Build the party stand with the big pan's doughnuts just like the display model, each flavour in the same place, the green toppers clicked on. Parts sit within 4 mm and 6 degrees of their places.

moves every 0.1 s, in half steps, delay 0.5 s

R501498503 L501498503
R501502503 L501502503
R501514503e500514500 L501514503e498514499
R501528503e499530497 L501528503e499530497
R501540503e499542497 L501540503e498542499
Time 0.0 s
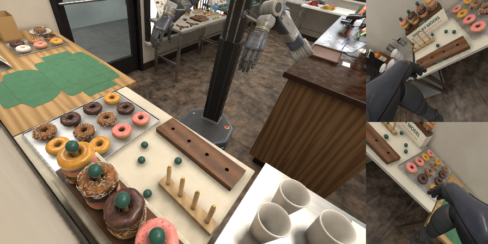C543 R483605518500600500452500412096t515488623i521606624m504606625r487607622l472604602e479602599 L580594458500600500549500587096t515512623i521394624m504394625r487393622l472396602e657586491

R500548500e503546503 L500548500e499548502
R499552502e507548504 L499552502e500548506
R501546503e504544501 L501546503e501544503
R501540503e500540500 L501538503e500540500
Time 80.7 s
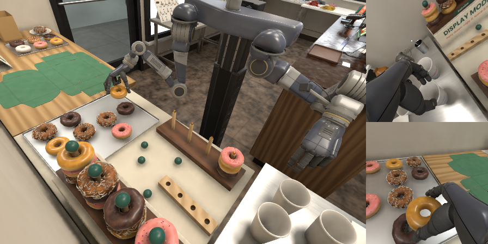C543 R433644454510586451402499480086t515496625i523599626m506595625r490541559l479540553e508654485 L593607335500600500565500576040t515480625i524426625m506426625r490460566l479461559e651601401

R587474440e522492469
R589474440e530488459
R589476438e532486460
R587478440
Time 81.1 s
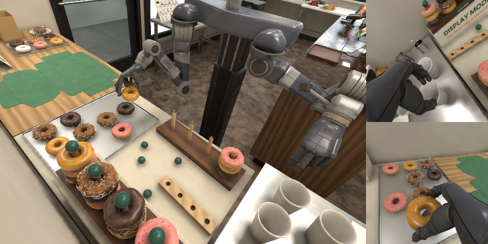C543 R452636441510586451402500480085t515496625i523598626m506594625r490542557l478541552e512655493 L593607335500600500565500576040t515480625i524426625m506426625r490460566l479461559e651601400

R589480440
R589480440
R589482440
R590484441
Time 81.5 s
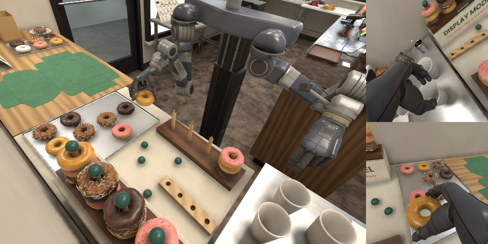C543 R469631428510586450402500480085t515496625i523598626m506594625r490542557l478541552e517654488 L593607335500600500565500576040t515480625i524426625m506426625r490460566l479461559e651601400

R590486441
R590488441500500500500m501497500
R590492441e545470477
R592496441
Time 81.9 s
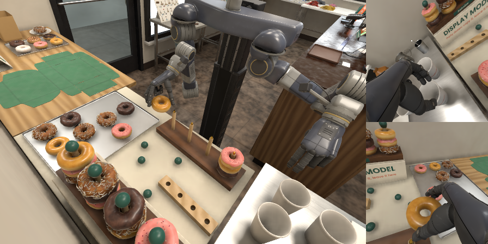C543 R491626413510586450402500480085t515497626i523598626m506594625r490542557l478541552e524651481 L593607335500600500565500576040t515480625i524426625m506426625r490460566l479461559e651601400

R592500443m500497500
R589504445
R584506447
R578510454
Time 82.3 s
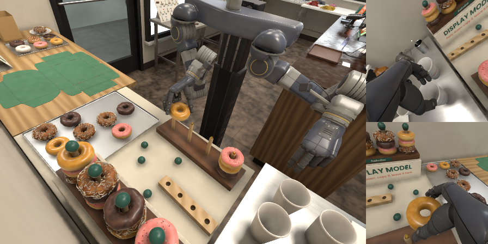C543 R511623399510586451402500480084t515497626i523598626m506594625r490542557l478541552e533646474 L593607335500600500565500576040t515480625i524426625m506426625r490460566l479461559e651601400

R557510466
R536506480t500502500
R517502493
R504500501
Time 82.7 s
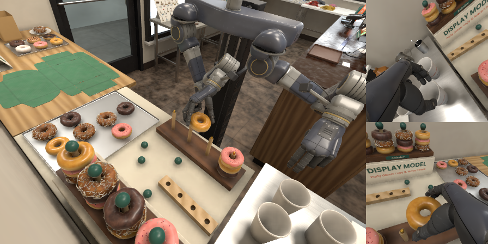C543 R528624388510586451402500480084t515497626i523598626m506594625r490542557l478541552e541639469 L593607335500600500565500576040t515480625i524426625m506426625r490460566l479461559e651601401

Rt500502500m500497500
Rt500503500i500499500
Rm500496500
hold
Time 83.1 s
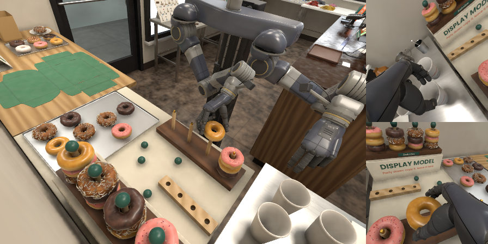C543 R542626379510586451402500480084t515497626i523598626m506594625r490542557l478541552e545634466 L593607334500600500565500576040t515480625i524426625m506426625r490460566l479461559e651601400

R499510504t500503500i500499500
R497530503m500496500
R497550503t500504501
R497566503i500499500m500495500
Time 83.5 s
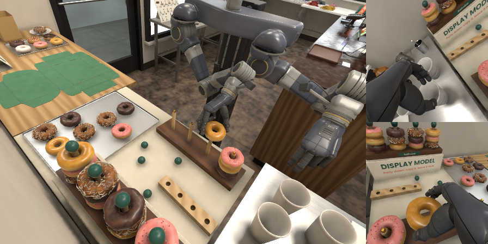C543 R542626379510586450402500480083t515498625i523598626m506593625r490542557l478541552e545634466 L593607335500600500565500576040t515480625i524426625m506426625r490460566l479461559e651601400

R499574504
R501576504t500505500
R499574504m500496500e485522527
R499568504
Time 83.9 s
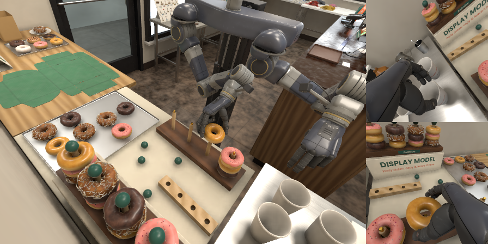C543 R542631379510586450402500480081t515498625i523596626m506592626r490542557l478541552e544636467 L593607335500600500565500576040t515480625i524426625m506426625r490460566l479461559e651601400

R499556504m500495500
R499538502
R499522502
hold
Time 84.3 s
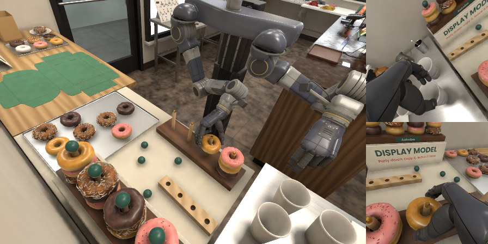C543 R541647379510586451402500480080t515499625i523595626m506592626r490542557l478541552e539642473 L593607335500600500565500576040t515480625i524426625m506426625r490460566l479461559e651601400

hold
hold
hold
hold
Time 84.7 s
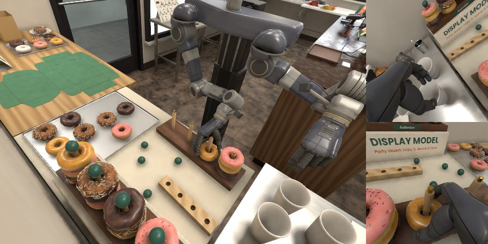C543 R541658379510586450402500480080t515499625i523595626m506592626r490542557l478541552e537645477 L593607335500600500565500576040t515480625i524426625m506426625r490460566l479461559e651601400

hold
R499496504
hold
hold
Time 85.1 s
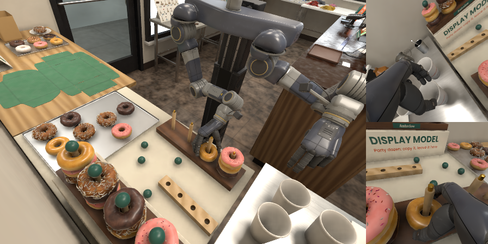C543 R541659379510586451402500480079t515499625i523595626m506591626r490542557l478541552e536646478 L593607335500600500565500576040t515480625i524426625m506426625r490460566l479461559e651601400

hold
R501500503t500502500m500498500
R501502503t500499500m500501500
Rt500498500i500502500m500502500
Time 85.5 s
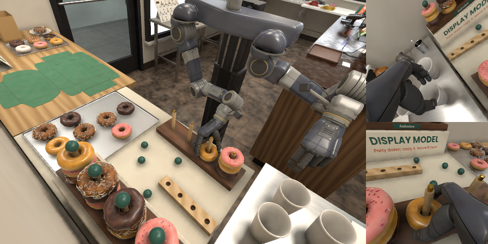C543 R541658379510586450402500480079t515499625i523595626m506591626r490542557l478541552e536646478 L593607335500600500565500576040t515480625i524426625m506426625r490460566l479461559e651601400

Rt500497500i500503500m500503500
R499498502t500496500i500504500m500504500
R499494502t500493499i500505499m500511500r500500502l500500502
R499476502t500493499i500505499m500511500r500498503l501498503
R501456503t500495499i500504499r500499506l501498503
R507438504i500504499m500503499l500499502
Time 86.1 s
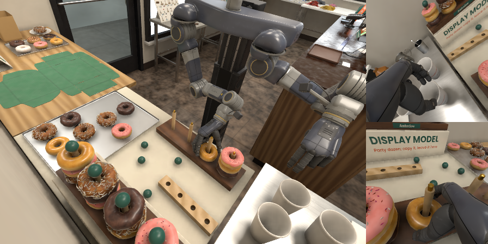C543 R541659379510586451402500480082t515498625i523596626m506593626r490542557l478541552e536646478 L593607335500600500565500576040t515480625i524426625m506426625r490460566l479461559e651601400

R510424507r500500504l500500502
R497414516
R477414526r500500502l500500502
R449428536
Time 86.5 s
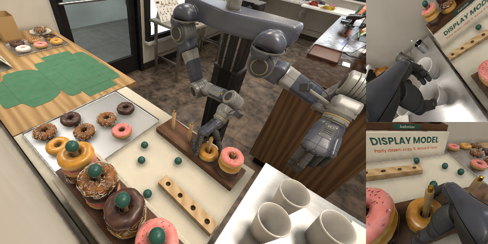C543 R541657379510586450402500480096t515491624i523602626m506603626r490541559l478541554e537645477 L593607335500600500565500576040t515480625i524426625m506426625r490460566l479461559e651601400

R423446543l500500502e491504501
R408464546
R404476545
R401488542
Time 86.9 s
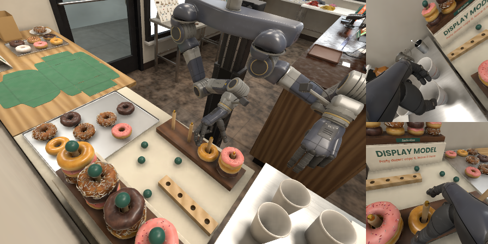C543 R542641380510586450402500480096t515488623i523604625m506606625r490540565l479539557e541641473 L593607334500600500565500576040t515480625i524426625m506426625r490460566l479461559e651601400

R399494541
R399498541
R399502541
R399506541502500501500
